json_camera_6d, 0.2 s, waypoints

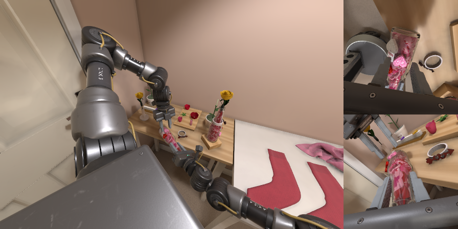R 18 165 616, -47 -42 77, 83 10 56, 36. L -33 76 661, 8 86 51, 88 -30 37, 38. Base. Head 54 39. Camera 568, 0 -78 -63
{"right": {"position": [0.018, 0.165, 0.616], "rotation": [0.308, -0.902, -0.303, 0.826, 0.096, 0.555], "gripper": 0.036}, "left": {"position": [-0.033, 0.076, 0.661], "rotation": [-0.473, -0.419, 0.775, 0.878, -0.302, 0.372], "gripper": 0.038}, "base": [0.000, 0.000, 0.000], "head": [0.942, 0.683]}

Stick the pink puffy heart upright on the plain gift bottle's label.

{"right": {"position": [0.018, 0.164, 0.617], "rotation": [0.309, -0.901, -0.303, 0.826, 0.096, 0.555], "gripper": 0.027}, "left": {"position": [-0.033, 0.076, 0.662], "rotation": [-0.481, -0.430, 0.764, 0.874, -0.301, 0.380], "gripper": 0.038}, "base": [0.000, 0.000, 0.000], "head": [0.942, 0.683]}
